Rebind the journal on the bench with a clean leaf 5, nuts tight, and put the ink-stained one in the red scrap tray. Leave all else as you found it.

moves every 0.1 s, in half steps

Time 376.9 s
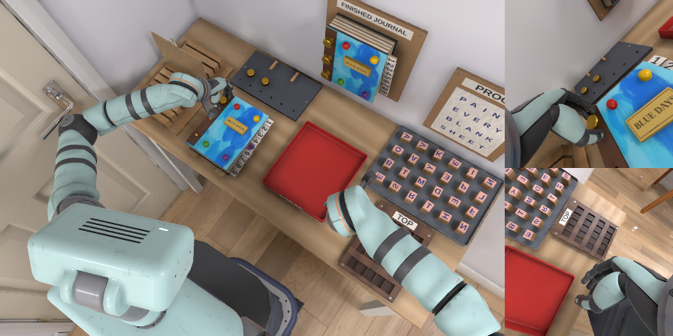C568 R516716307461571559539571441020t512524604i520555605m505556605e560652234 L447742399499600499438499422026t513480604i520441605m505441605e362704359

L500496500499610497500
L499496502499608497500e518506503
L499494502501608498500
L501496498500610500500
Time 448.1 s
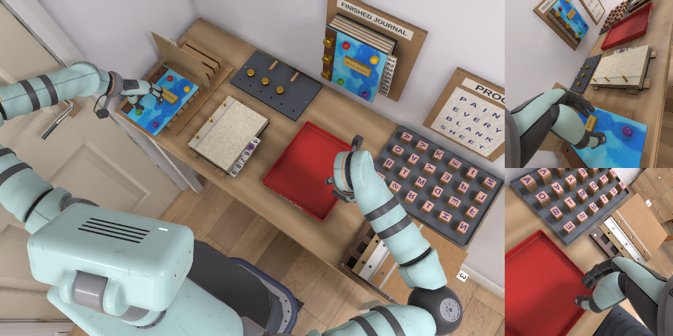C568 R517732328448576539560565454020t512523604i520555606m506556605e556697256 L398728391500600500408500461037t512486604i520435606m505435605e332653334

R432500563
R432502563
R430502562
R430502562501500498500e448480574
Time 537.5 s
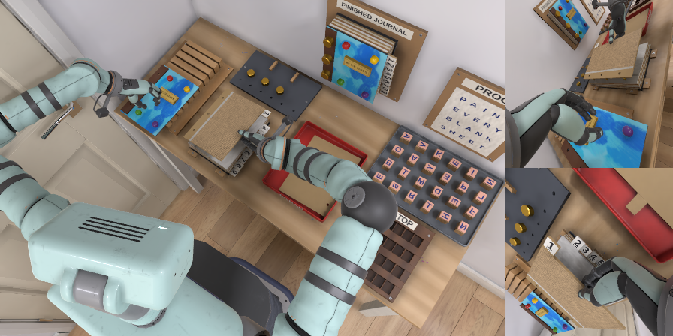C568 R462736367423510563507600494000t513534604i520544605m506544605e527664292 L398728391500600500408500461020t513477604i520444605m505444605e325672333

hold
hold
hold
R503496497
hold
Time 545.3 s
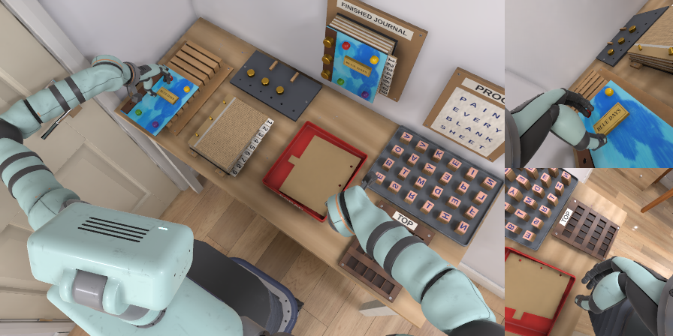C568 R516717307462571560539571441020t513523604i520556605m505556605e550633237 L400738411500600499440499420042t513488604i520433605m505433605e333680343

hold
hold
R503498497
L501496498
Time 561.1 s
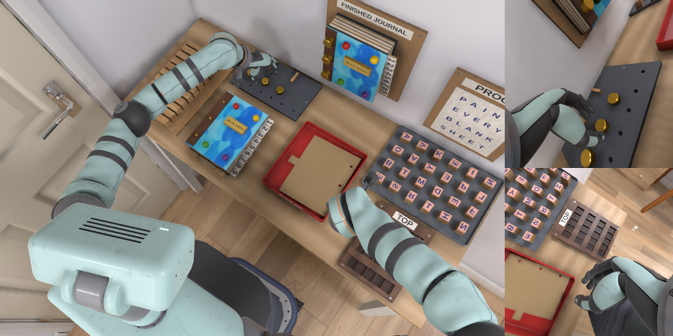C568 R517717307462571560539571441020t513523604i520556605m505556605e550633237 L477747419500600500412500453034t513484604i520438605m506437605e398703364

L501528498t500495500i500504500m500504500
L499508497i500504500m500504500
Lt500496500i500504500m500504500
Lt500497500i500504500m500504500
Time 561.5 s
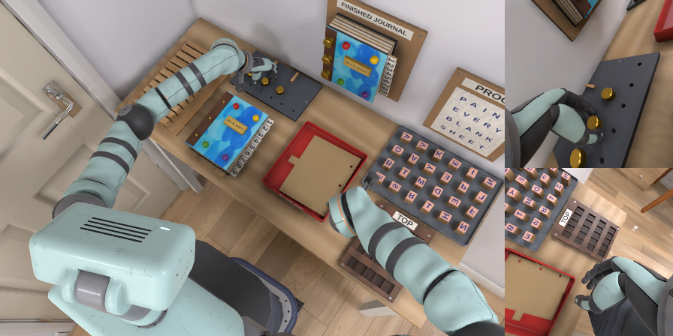C568 R517717307462571560539571441020t513523604i520556605m505556605e550633237 L477752419500600500412500453025t513480604i520442605m506441605e399705363

Lt500497500i500504500m500504500
Lt500497500i500504500m500504500
Lt500497500i500505500m500504500
Lt500501500i500503500m500499500
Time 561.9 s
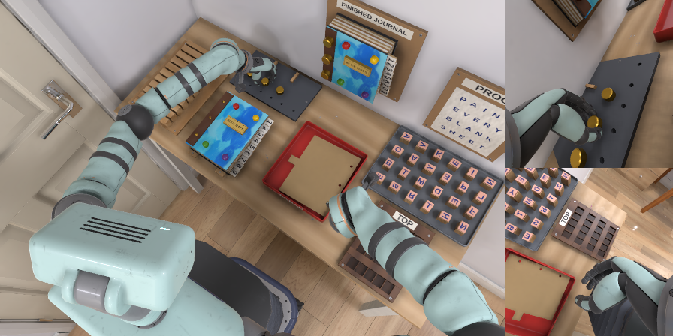C568 R517717307462571560539571441020t513523604i520556605m505556605e550633237 L477752419500600500412500453019t513478604i520447606m506445605e399705363

Lt500496499i500501499m500501499
Lt501490497i499503498m500503498
Lt501488497m499505499
L499494497t501492498i499503499m499504499
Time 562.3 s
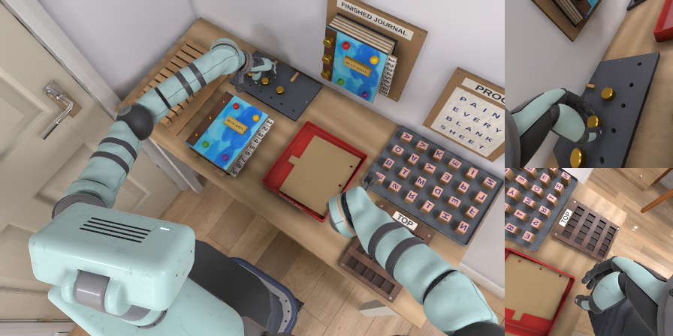C568 R517717307462571560539571441020t513523604i520556605m505556605e550633237 L477752419500600500412500453017t513476604i520446605m505445605e399705363

L499486497i499504499
L499476497t500492498
L499460497i499505499m500505498
L499448497
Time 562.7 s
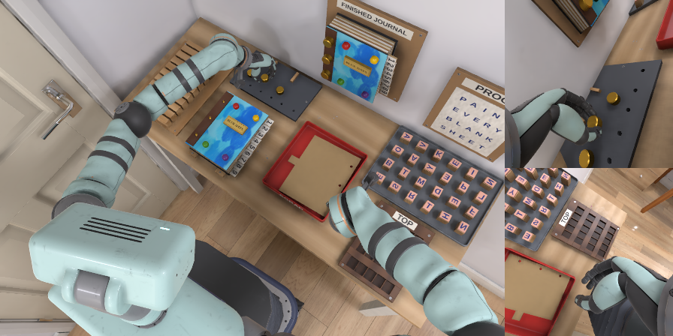C568 R517717307462571560539571441020t513523604i520556605m505556605e550633237 L477746419500600501412500453017t513476604i520446605m505446605e398703364

L499462497t500491498
hold
L499496497t501489497i500506498m500505498
Lt501488497m500506498
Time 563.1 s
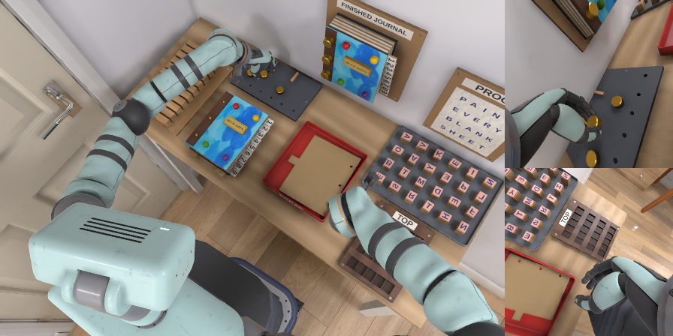C568 R517717307462571560539571441020t513523604i520556605m505556605e550633237 L477743419500600500412500453017t513476604i520447605m505446605e398701365

L494494494500496500500
L475480480500484500500
L455464463500470500500
L445460454500464500500
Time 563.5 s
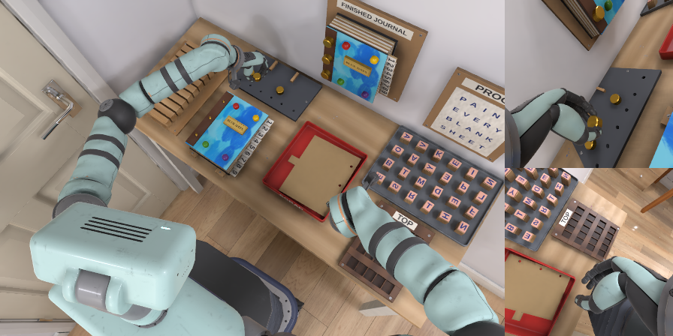C568 R517717307462571560539571441020t513523604i520556605m505556605e550633237 L471738414500600501420500440016t513476604i520447605m505446605e389701365

L445464454500462500500
L449470457498462499500
L452476460498462499500
L455482463500462500500
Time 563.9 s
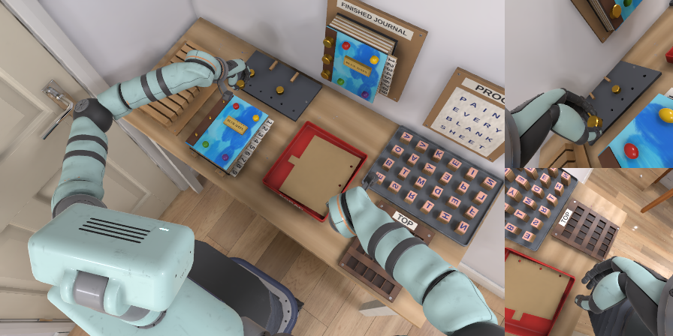C568 R517717307462571560539571441020t513523604i520556605m505556605e550633237 L460733405500600501440501420016t513476604i520447605m505446605e375697365

L456488465499462502500
L458494466497462501500
L458496466498462499500
L460498467500462500500
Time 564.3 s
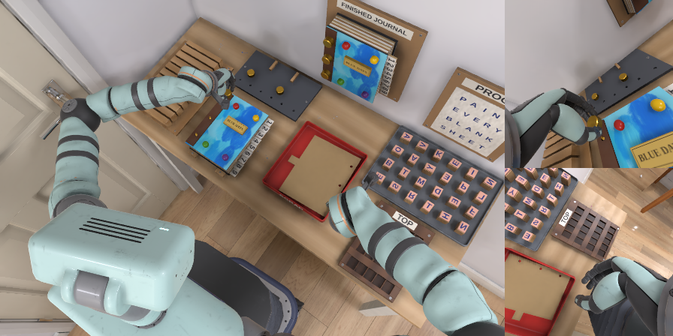C568 R517717307462571560539571441020t513523604i520556605m505556605e550633237 L451732398501600501466501406016t513476604i520447605m505446605e369695364

L462500467499462502500
L463500470499462502500
L465502470499462502500
L467504471499462502500
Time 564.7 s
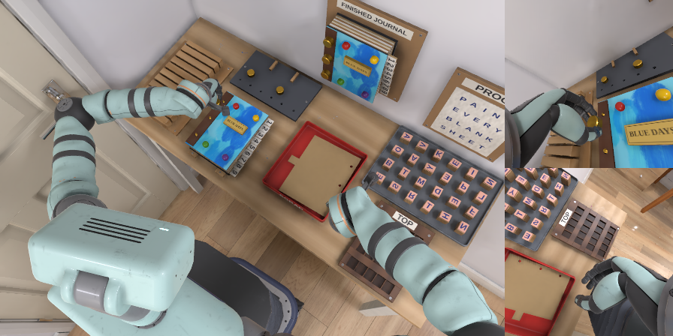C568 R517717307462571560539571441020t513523604i520556605m505556605e550633237 L443733391500600501494501400016t513476604i520447605m505446605e367693364

L469506473500462500500
L470508476500462500500
L473510479499466502500
L486506485499480502500
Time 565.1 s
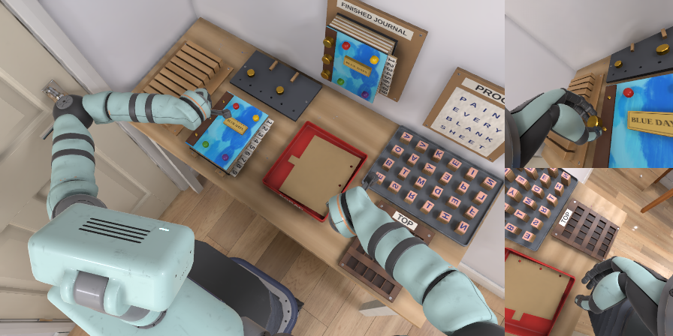C568 R517717307462571560539571441020t513523604i520556605m505556605e550633237 L437736387500600501520501402016t513476604i520447605m505446605e367691364

L495500494
hold
hold
L501508496498500499500
L501520496
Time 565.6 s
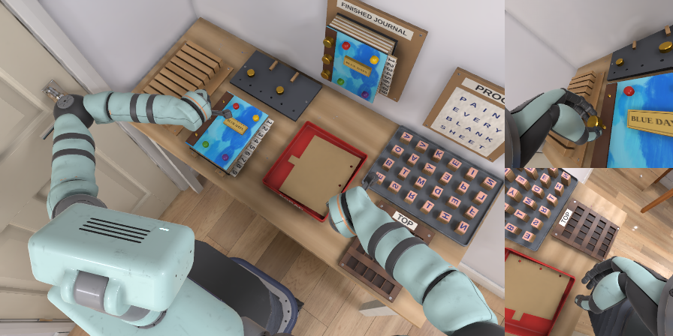C568 R517717307462571560539571441020t513523604i520556605m505556605e550633237 L437737386500600500521500402016t513476604i520447605m505446605e367691364

L501518496
L499510497
L499508497
L499506497
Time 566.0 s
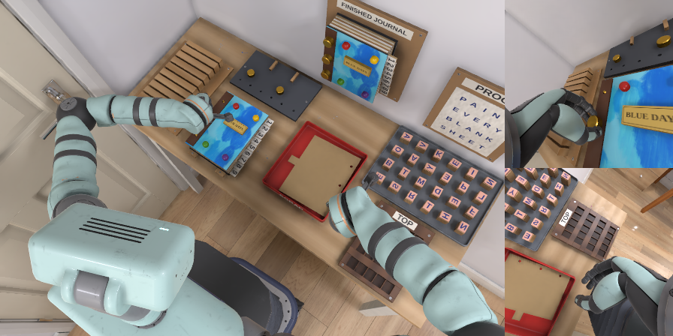C568 R517717307462571560539571441020t513523604i520556605m505556605e550633237 L438741386500600500521500402016t513476604i520447605m505446605e367694364

L501502498
L501500498
hold
L501498496500508500500
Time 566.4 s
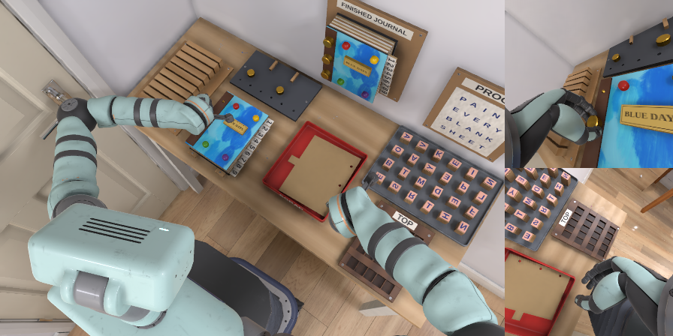C568 R517717307462571560539571441020t513523604i520556605m505556605e550633237 L438741386500600500521500402016t513476604i521447605m505446605e367694364

L501500496498546499500
L499500497498586499500
L499500497501604498500
L499500497501610498500
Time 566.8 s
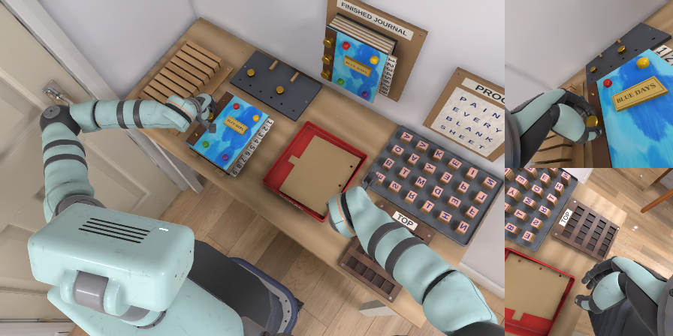C568 R517717307462571560539571441020t513523604i520556605m505556605e550633237 L438741386500600499468499405016t513475604i520447605m505446605e355694359

L499500496500612500500
L501500496500612500500
L501498498501610498500
L500498500499608496500
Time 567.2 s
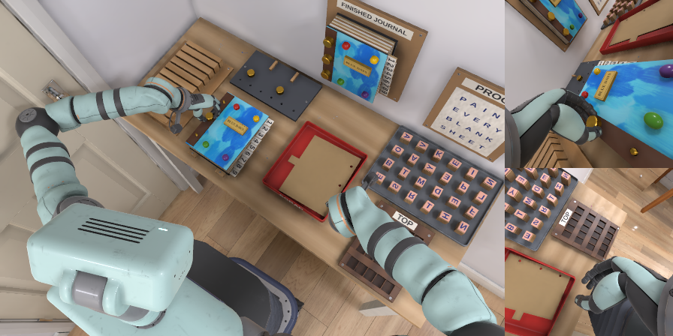C568 R517717307462571560539571441020t513523604i520556605m505556605e550633237 L438742386498600500408498461016t512475604i520447604m505446605e347688355

L500498500499608497500
L501498498501610498500
L503498499499610497500
L503498499498610499500
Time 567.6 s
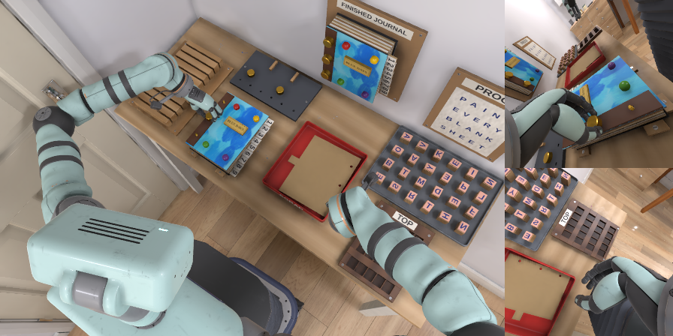C568 R517717307462571560539571441020t513523604i520556605m505556605e550633237 L437742386499600500409499541016t514476604i521447604m505447604e356694359

L501498496500610500500t499488496i498506499
L501498496500602500500
L503498497500564500500
L503498497500524500500
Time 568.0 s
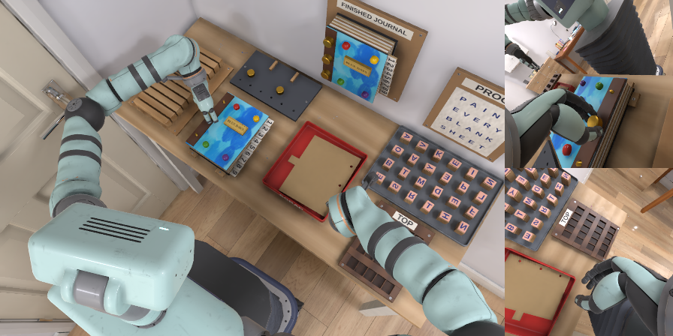C568 R517717307462571559539571441020t513523604i520556605m505556605e550633237 L438742386500600500455500589016t514476604i520447605m505447604e372695365

hold
hold
Lt498490498i499504499m501503499
Lt499497500i500501500m500501500
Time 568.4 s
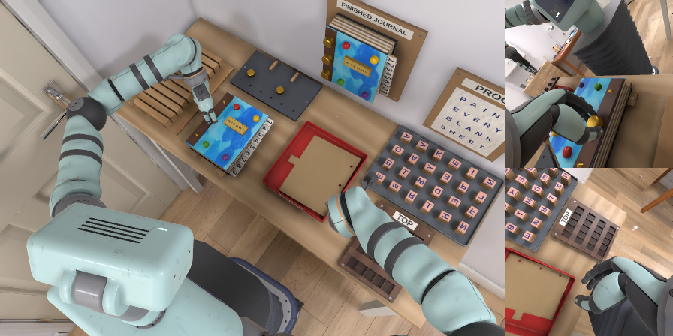C568 R517717307462571560539571441020t513523604i520556605m505556605e550633237 L438742386500600500457500590017t514477604i520447605m505447604e373695365

L501496496502488501500t500501500i500499500m500499500
L501496498502472501500t500501500i500499500
L501496498500464500500t500501500i500498500m500498500
L499496497500464500500t500502500i500497500m500497500
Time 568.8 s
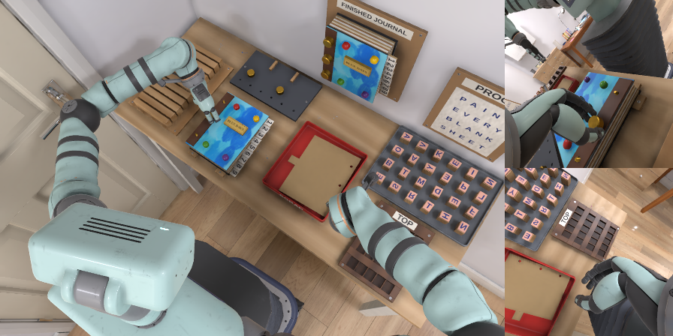C568 R517717307462571560539571441020t513523604i520556605m505556605e550633237 L438741386500600500439499579021t514479605i520445605m505446604e368695364

L499496497500464500500t500502499
L499496497500458500500
L499496497500432500500i500498500m500498500
L499496497500406500500t499500500i500498500
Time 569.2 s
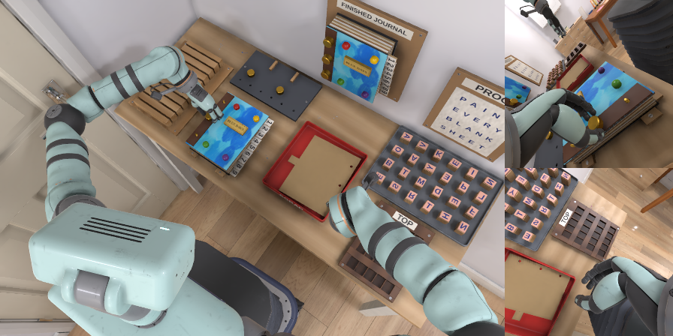C568 R517717307462571560539571441020t513523604i520556605m505556605e550633237 L438741386498600500411498545025t514481604i520442605m505443604e359695361

L499496497501396498500m500498501
L499498497501392498500
L499498497500394500500
L501498496500396500500
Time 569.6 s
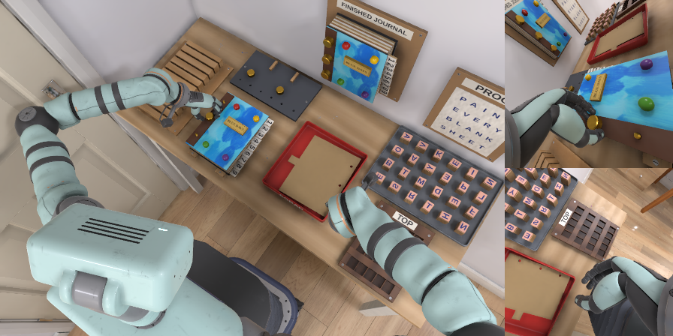C568 R517717307462571560539571441020t513523604i520556605m505556605e550633237 L437741386498600499406498466026t513481604i520441605m505441605e348687356

L501498496500396500500
L501496498503392499500
L502494501503390499500
L500494500503390499500t499499501i500502500m500503500
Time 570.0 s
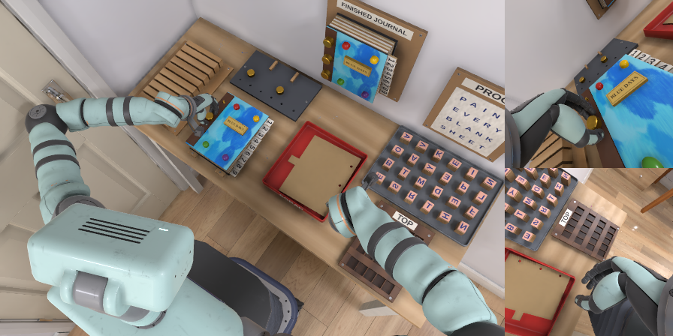C568 R517717307462571560539571441020t513523604i520556605m505556605e550633237 L438741386500600498460498408026t513481604i520441605m505441605e352689358

L500496500502388501500t499496501i500505500m500505500
L501496498501400503500i500505500m500505500
L501496498501474503500t500494500i500504500m501500500
L499498497501558503500t501493498i500503499m500504498
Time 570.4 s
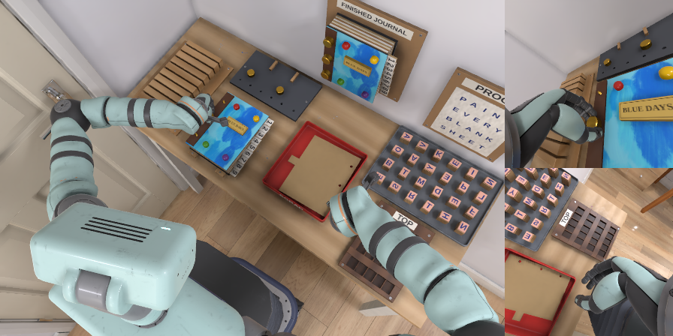C568 R517717307462571559539571441020t513523604i520556605m505556605e550633237 L438741386501600499499499400019t513477605i520446606m505444606e363693363

L495498496499600502500t501486496i499505498m500507497
L497496497500610500500i499506498m500509497
L499496497500612500500t500484494i499508497m500510496
L498498499500610500500t500483493i499509497m500512495
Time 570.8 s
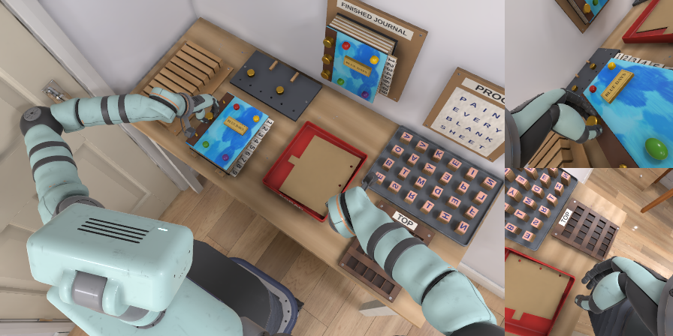C568 R517717307462571560539571441020t513523604i520556605m505556605e550633237 L438742386498600499426498433015t514474604i520447605m505444605e349689357

L500496500501608498500t499482493i499510497m499513495
L499494502499608497500t499481493i498510497m499513495
L499494502499608497500t499479492m499513495
L501494503499610497500
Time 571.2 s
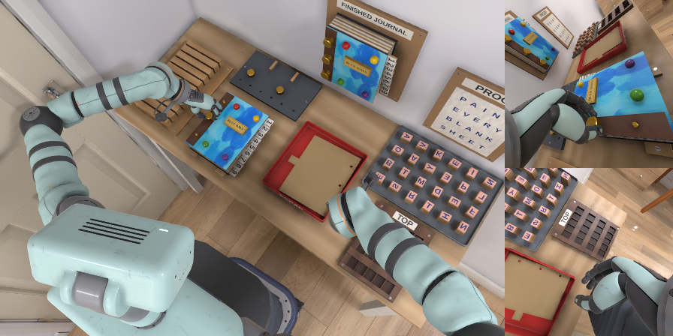C568 R517717307462571560539571441020t513523604i520556605m505556605e550633237 L437742386498600500400498508014t515474604i520448605m505446605e349688357

L502496501499610497500t499481493i499507498m500511496
L503494499499610497500t498483494m500509496
L503494499498610499500t497485495i499506498m500508497
L505494497500606500500t497489497i499504499m500507498
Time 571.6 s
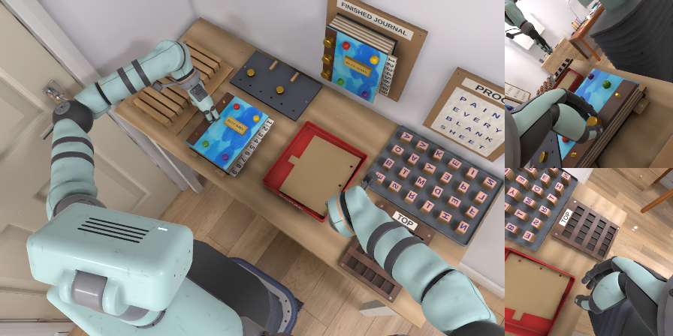C568 R517717307462571559539571441020t513523604i520556605m505556605e550633237 L437742386500600500438500579015t515475604i520448605m505446605e365695363

L505494497500570500500t499496499i500502499m500503499
L505494497500530500500t500500499i500499500m500499500
Lt499500500i500499500m500498500
Lt499501500i500498500m500498500
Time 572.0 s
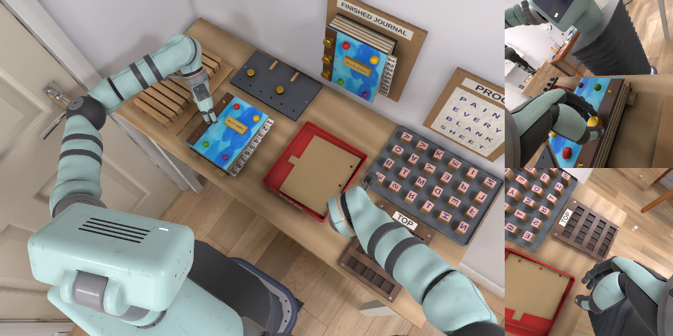C568 R517717307462571560539571441020t513523604i520556605m505556605e550633237 L437741386500600501458499591019t517477604i520446605m505445605e373695365

Lt498501500i500498500m500497500
Lt498502500i500497500m500496500
L501496496t498502500m500497500
L501496496500494500500t498502499
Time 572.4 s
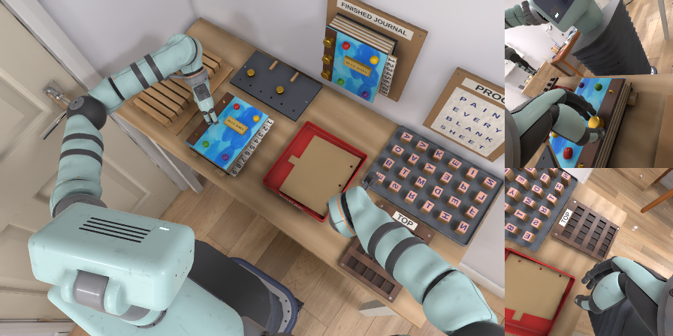C568 R517717307462571560539571441020t513523604i520556605m505556605e550633237 L438741386500600500457500590025t515480605i520443605m505441605e373694365

L499496497500458500500t499501499
L499498497500416500500
L496498499500396500500
L496496499501390498500i500499500
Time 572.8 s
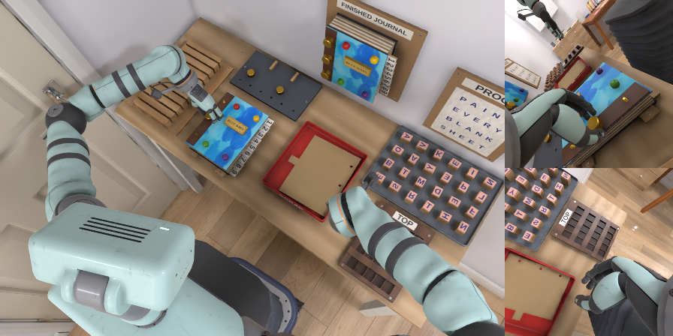C568 R517717307462571560539571441020t513523604i520556605m505556605e550633237 L438742386499600500418499557026t515481604i520443605m505441605e360694361

L499496497501390498500t499499501
L501498498500392500500t499500501i500498500m501500500
L501496498500394500500
L501496496501396498500t499500500
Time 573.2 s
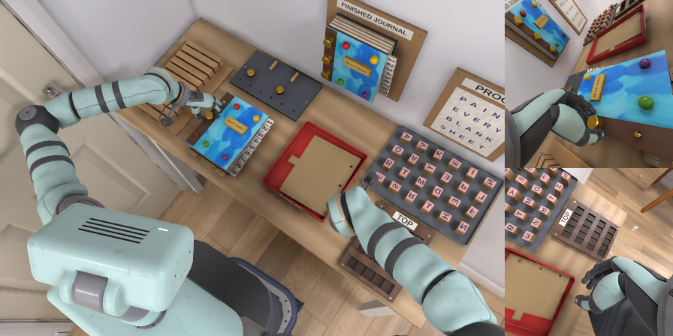C568 R517717307462571560539571441020t513523604i520556605m505556605e550633237 L437741386498600499405498468027t514481605i520441605m505441605e348687356

L502498494501394498500
L501496498501392498500
L500494500503390499500
L500494500502388501500t499499500i500501500m500502500
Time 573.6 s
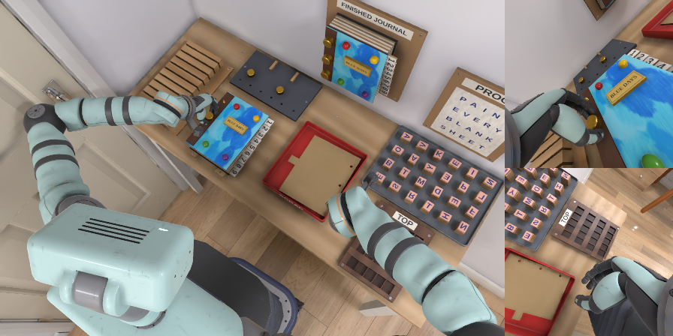C568 R517717307462571560539571441020t513523604i520556605m505556605e550633237 L437741386500600498459498409027t513481604i520441605m506441605e352689358

L500496500502390501500t500495500i500504500m500505500
L501496498501396503500t500495500m500505500
L501496498501466503500t500495500i500504500m500504500
L501498498501554503500t500498500i499500500m500502499
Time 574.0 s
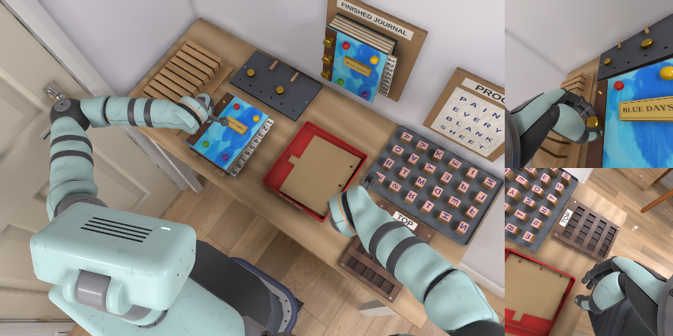C568 R517717307462571559539571441020t513523604i520556605m505556605e550633237 L438741386500600499500499400019t513476605i520445605m506444606e364693363

L497498497501598503500t501487496i499505499m499508497
L495496496500608500500t502475490i498511496m499513494
L497498497500610500500t502473488i498513495m499515493
L500498500500610500500t501476489i498514495m500517492
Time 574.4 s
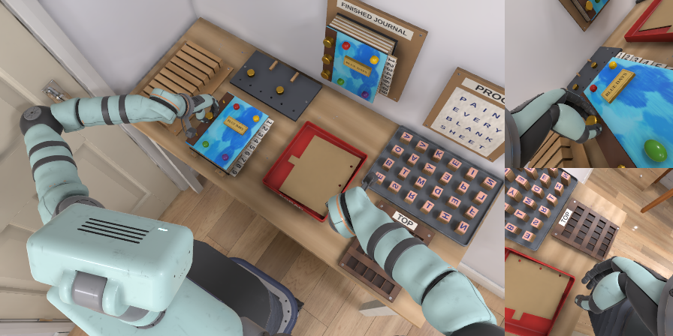C568 R517717307462571560539571441020t513523604i520556605m505556605e550633237 L437742386498600499427498432014t515472603i519447604m504444605e350689357

L500496500498608499500t500477490i499512496m500516493
L499494502499604497500t499478491i499511497m500515494
L501494503499604497500t499479491i499509497m500514494
L502496501499608497500t498481493i498507498m500512496
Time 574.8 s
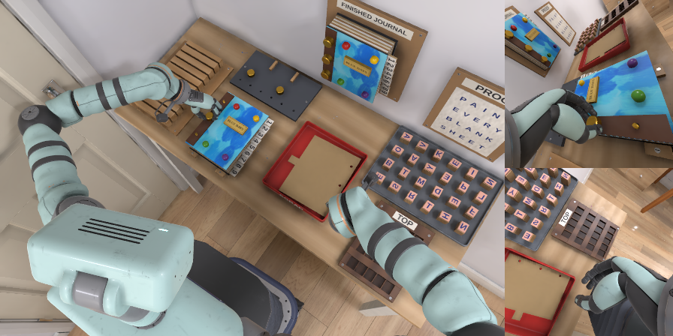C568 R517717307462571560539571441020t513523604i520556605m505556605e550633237 L437742386498600500400498504014t515474604i520448604m505445605e349687357

L503496499499610497500t498483494i499506498m500510496
L503494499499610497500t497486495i499504499m499509497
L503494499499610497500t497488496i499504499m500508497
L505496497500610500500t497489497i499503499m500507498
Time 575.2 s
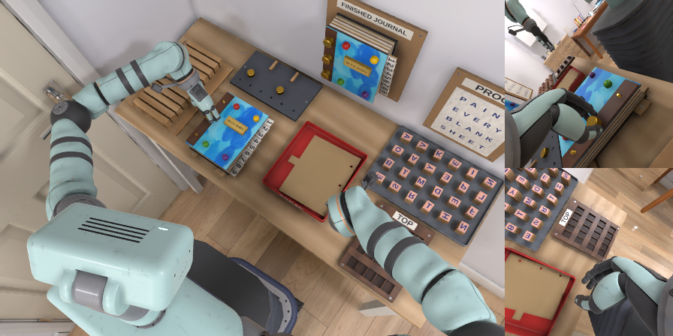C568 R517717307462571559539571441020t513523604i520556605m505556605e550633237 L437742386500600500436500577016t514475604i520447605m505445606e364694362

L505494497500578500500t499495499i500502500m500503499
L505494497500534500500t500499500i501500500m500499500
L503496497500478500500t500500499i500499500
L501496496500424500500t499501500i500498500m500498500
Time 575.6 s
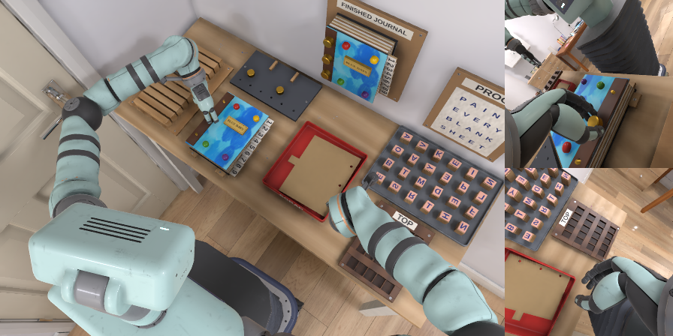C568 R517717307462571560539571441020t513523604i520556605m505556605e550633237 L438742386499600501441499581019t515477604i521446605m505445606e370694364

L499496496500398500500t499501500i499498500m500497500
L499496496501392498500t500502500i500497500m500496500e420480473
L501496498501392498500i500498500
L501496498501392498500
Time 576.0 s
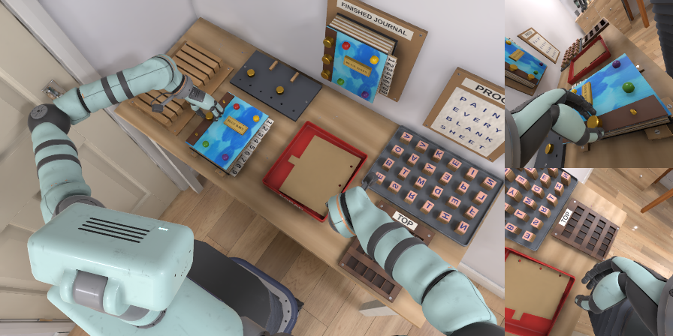C568 R517717307462571560539571441020t513523604i520556605m505556605e550633237 L437742386498600501401498512025t515479604i520443605m505441606e353690358

L501496498501392498500t499501500i500499500
L499498496499394497500i500499500
L501498496499396497500t498501500i500498500
L501496498500394500500
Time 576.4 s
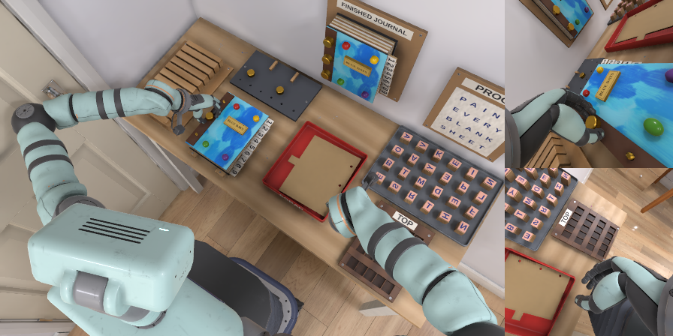C568 R517717307462571560539571441020t513523604i520556605m505556605e550633237 L437742386499600498422498437026t513480604i520442605m505440606e348684356

L500494500502390501500
L502494501503388499500t500499500m500501499
L501496503502390501500t500495500i500504500m500506499
L500496500501392503500m500505500
